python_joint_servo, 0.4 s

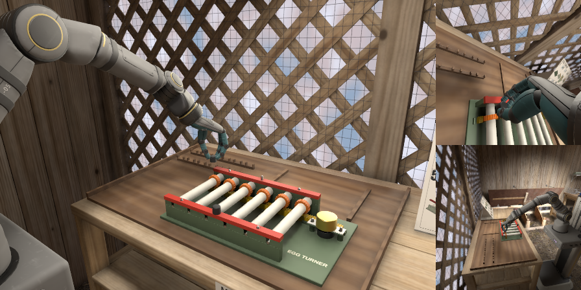R joints -9 40 -10 82 145 -37 -112, 619 -43 980, -2 -3 -100, 75 -66 0, 11, tips 13 25 104, 18 50 106, 3 48 105. Torso joints 598. Base. Camera -17 -562 1300, 74 58 -34, 61 -79 -4
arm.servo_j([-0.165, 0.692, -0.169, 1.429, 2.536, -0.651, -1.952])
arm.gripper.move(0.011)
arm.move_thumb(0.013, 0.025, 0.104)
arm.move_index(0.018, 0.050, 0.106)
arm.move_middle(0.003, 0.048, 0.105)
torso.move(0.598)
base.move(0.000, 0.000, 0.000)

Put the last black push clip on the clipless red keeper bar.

arm.servo_j([0.119, 0.878, -0.042, 1.047, 2.512, -0.879, -1.975])
arm.gripper.move(0.000)
arm.move_thumb(0.014, 0.033, 0.102)
arm.move_index(0.017, 0.044, 0.104)
arm.move_middle(0.003, 0.047, 0.105)
torso.move(0.596)
